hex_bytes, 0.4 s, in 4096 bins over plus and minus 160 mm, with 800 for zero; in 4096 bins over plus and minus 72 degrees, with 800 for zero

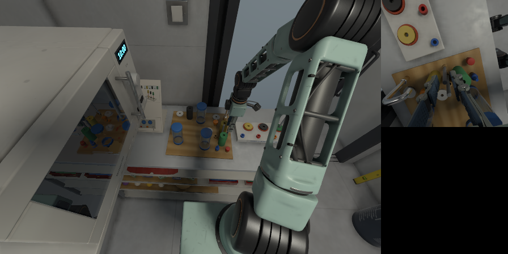R 205 638 497, -1 100 0, -11 0 -99, 29. Base. Camera 760, 0 79 61, 100 0 0

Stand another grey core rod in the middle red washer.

800800800800800800FF1800800800
